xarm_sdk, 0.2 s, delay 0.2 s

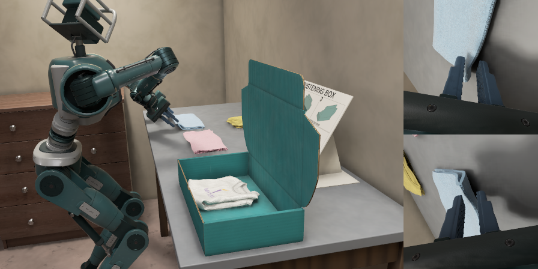R 389 100 35, 71 0 -71, -71 0 -71, 18. L 396 301 29, 71 1 -70, -70 0 -71, 18. Base. Camera 152 -1611 497, 20 94 -29, 97 -22 -4
right.set_servo_cartesian([389.0, 100.4, 35.4, -134.9, 0.0, -90.0])
right.set_gripper_position(139)
left.set_servo_cartesian([396.2, 301.5, 29.4, -134.4, 0.4, -89.9])
left.set_gripper_position(139)
base.move(0.0, 0.0, 0.0)

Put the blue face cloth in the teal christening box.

right.set_servo_cartesian([390.3, 97.7, 40.4, -137.0, -0.4, -89.1])
right.set_gripper_position(448)
left.set_servo_cartesian([397.9, 302.1, 35.3, -136.2, -0.4, -88.9])
left.set_gripper_position(448)
base.move(0.0, -0.1, 0.0)
